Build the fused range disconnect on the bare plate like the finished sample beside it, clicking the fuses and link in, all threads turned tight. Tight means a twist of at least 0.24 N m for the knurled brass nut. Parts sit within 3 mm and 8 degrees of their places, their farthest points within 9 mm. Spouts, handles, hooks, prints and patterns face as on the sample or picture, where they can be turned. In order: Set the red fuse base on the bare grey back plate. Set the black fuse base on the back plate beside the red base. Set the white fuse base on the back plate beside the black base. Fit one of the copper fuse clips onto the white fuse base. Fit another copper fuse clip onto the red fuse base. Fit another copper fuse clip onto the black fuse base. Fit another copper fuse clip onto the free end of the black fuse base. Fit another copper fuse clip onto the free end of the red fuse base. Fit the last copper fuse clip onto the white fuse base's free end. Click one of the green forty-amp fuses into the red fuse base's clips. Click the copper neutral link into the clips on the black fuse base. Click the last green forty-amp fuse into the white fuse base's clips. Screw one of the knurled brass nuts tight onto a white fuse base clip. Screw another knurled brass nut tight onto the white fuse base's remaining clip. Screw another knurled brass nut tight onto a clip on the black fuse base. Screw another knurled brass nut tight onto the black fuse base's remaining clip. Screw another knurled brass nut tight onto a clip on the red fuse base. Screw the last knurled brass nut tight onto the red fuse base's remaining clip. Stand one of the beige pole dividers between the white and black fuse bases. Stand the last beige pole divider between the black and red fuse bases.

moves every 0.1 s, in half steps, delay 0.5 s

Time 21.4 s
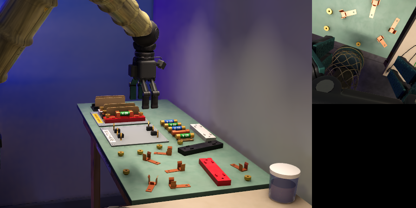C515 R490595594499600501537501407112e445493492

hold
R499494511
R498484525500498497500
R495470554501494494500
R493456582502492493500e493486558
R491446599504492492500e493486566
R492442603504492492500e489488571
R492440606505492491500e486490574
R492440606505492491500e488492573
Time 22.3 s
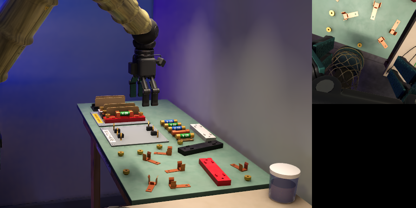C515 R490590602502600501539500408112e444491497

R490438607505490491500e488494573
R492438609505490491500e486496574
R492440609506492492500e486500577
R492442606506492492500e486502577
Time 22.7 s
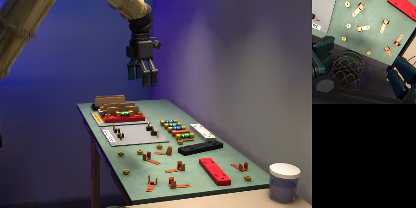C515 R488578624508600504545500411112e442489512

R492442603507490489500e485506575
R494442602507490489500e485508575
R493448592506492492500e487510568
R494456578506494495500e489510559
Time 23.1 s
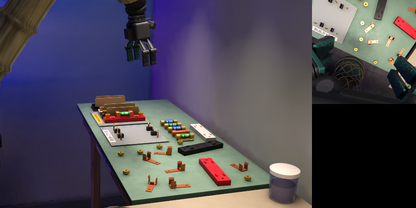C515 R486564648514599508551500414112e439488530

R495468556505496496500e489510543
R497478537503496495500e492506528
R498488520
hold
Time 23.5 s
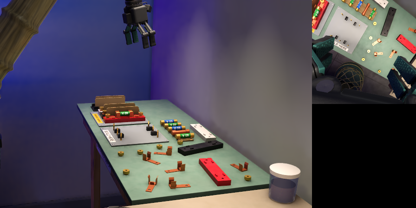C515 R485552669519597513556500417112e436490546

hold
hold
R500500497
R500500482500504503500
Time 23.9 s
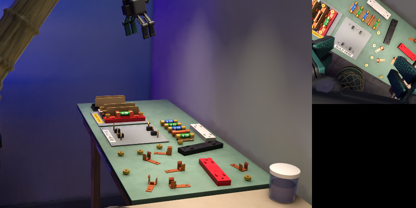C515 R484548676521597514558500419112e434491554

R501502457498510504500
R504504421497516505500
R504506395496522508500e497474422
R504506380495524509500e500476409
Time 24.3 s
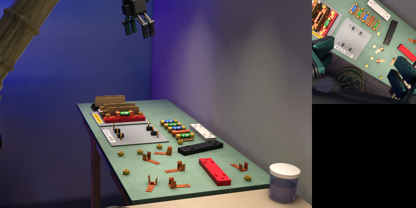C515 R484548676521597515558500419112e434491553

R507508374493524511500e496478407
R506508376495526512500e493482407
R504508374495526512500e491486408
R503508372495526512500e490488407
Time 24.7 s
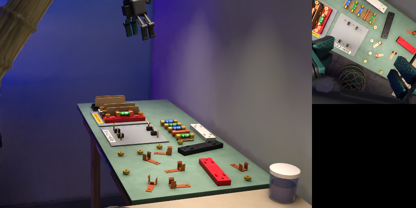C515 R485549657518598510546501411112e433487542

R506508373496526511500e488492408
R506508376496526511500e488496408
R504506380496524511500e487500412
R504506395496522511500e488502424
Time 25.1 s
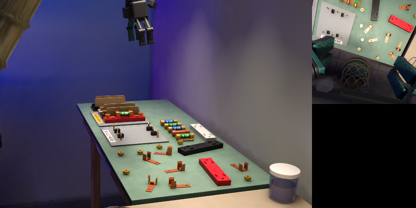C515 R486552630511599504529501404112e432483521

R503506417498518510500e491504440
R504504442497512505500e492502460
R500502463497508503500
R499500483
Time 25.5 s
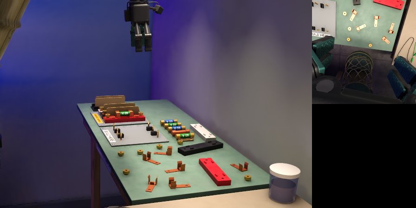C515 R487553606505600502513501401112e429482500

hold
hold
hold
hold
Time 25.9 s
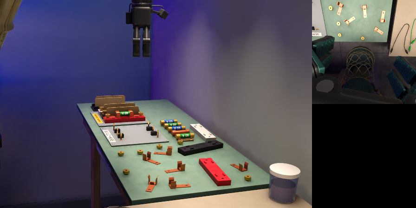C515 R487554592500600501503501400112e427482489

B501500501
B510500504
R501500502 B525500511
B538501517
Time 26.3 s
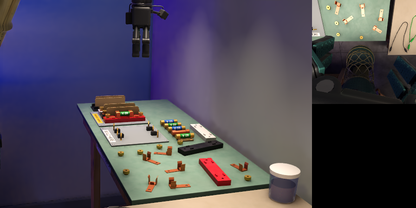C515 R487554592500600500502500400112e427482489

R511506507500500503500 B544501520
B541501518
B530500513
B514500505
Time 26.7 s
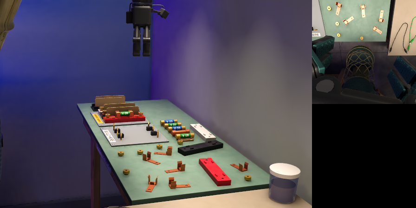C515 R493554597501600500504500400112e432482492

hold
R492496496
hold
hold
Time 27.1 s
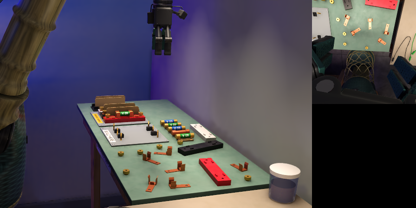C515 R506555611499600500509500400112e452482504

hold
hold
R502480499500498500500
R513466497500492500460
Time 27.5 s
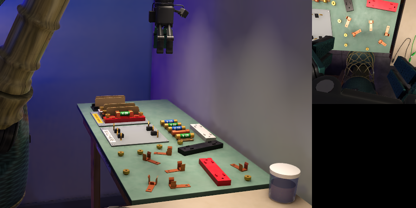C515 R505554611500600500509500400112e452482505

R546462483500482500460
R581470469498474501460e547528487
R607486460498466501460e564540486
R614504459500462500500e567546486
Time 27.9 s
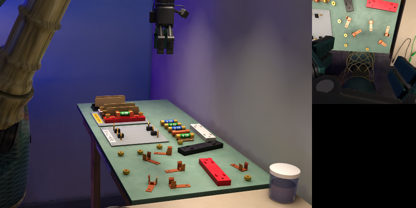C515 R506553611500600500510500400112e452482505

R607528460499456498500e568550485
R594552463499452498500e567554483
R578582472499450498500e563556482
R560604478499448498500e560558478
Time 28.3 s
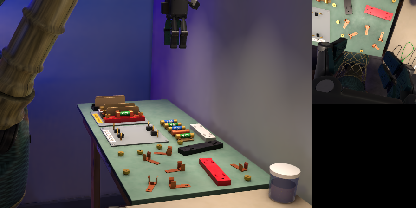C515 R524546604499600500532501405066e461487502

R540616485499446498500e556558477
R528620490500446500500e552558478
R522622492500446500500e549558480
R519622495500446500500e546558483
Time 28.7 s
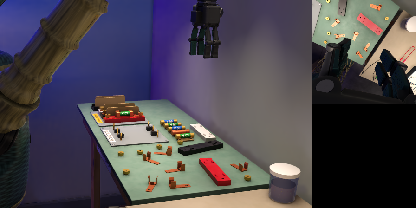C515 R542557597499600500559501420063e475499498

R515622496500446500500e542558485
R510622497500448500500e541558487
R507622496500450500500e539558491
R506622498500454500500e537558495
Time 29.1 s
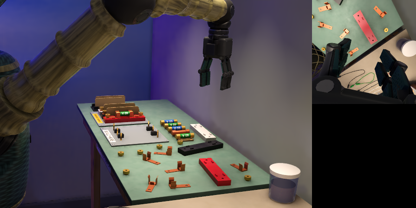C515 R550583595499600500587500450063e487512494

R504620499502458499500e534556497
R503612500502464499500e531552500
R499598498500470500500e527546504
R500580500500478500500e521536503
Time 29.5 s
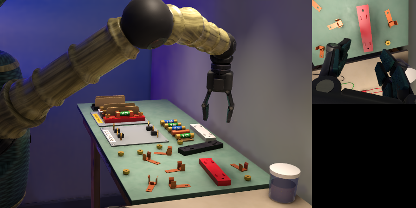C515 R553613593499600499600501492063e496525492

R500556500502486499500e515526503
R497534500500492500500
R497516500
hold
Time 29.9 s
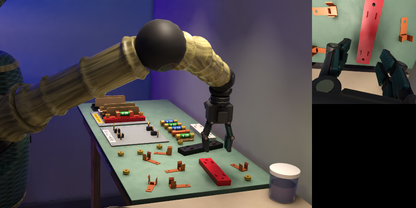C515 R553636593500600499598500518063e503536493

hold
hold
hold
hold
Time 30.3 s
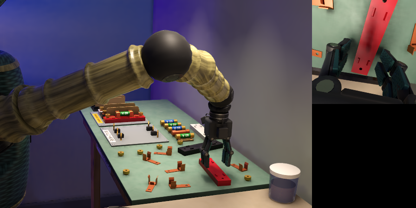C515 R553643593500600500597501523063e506540493

R500498503
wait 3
R506514501
R510530499502500499500
R508540501
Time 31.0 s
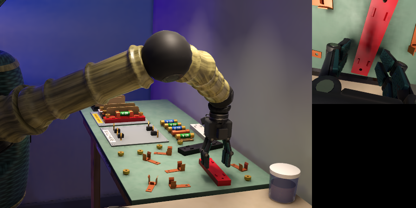C515 R553643593500600500597500523063e506540494

R503536500500500500478
R500522500e507514502
R498508501
hold
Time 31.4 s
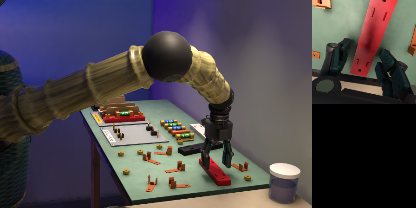C515 R554646593500600500597500523063e507541494

hold
R498484501500504500494
R494462505502508499500
R476434525502516499500
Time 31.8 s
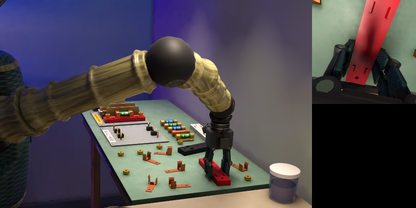C515 R555651593500600500597500523046e508544495

R454422548500524500500e482454525
R434438574500532500500e484452547
R421464587500540500500e487454566
R416482593500544500500e489456580
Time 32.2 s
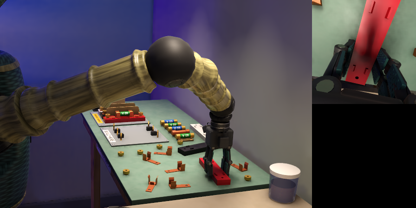C515 R554646594500600500598500518046e507542495

R415494595501546502500e486458587
R416496593503548500500e482460591
R414498593503550500500e478462592
R414498593502552499500e471462597
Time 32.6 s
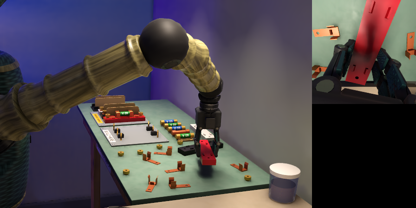C515 R539635610500600500600500491046e503531505

R416496593502552499500e467462601
R415496595503552500500e462464602
R415498592503550500500e457468601
R415498592503548500500e451472603
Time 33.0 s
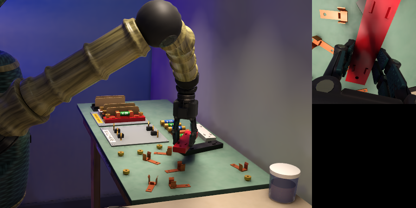C515 R523635628500600500592500460046e499522525

R415498592503546500500e447476602
R417496590502542499500e446482597
R421498587502538499500
R432502575503530500500
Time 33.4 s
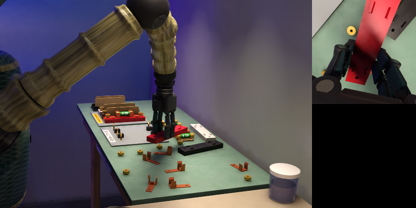C515 R505635648500600500569499428046e491514548

R443508560501520502500
R465514537501512502500
R483518517502508499500
R495512504502504499500
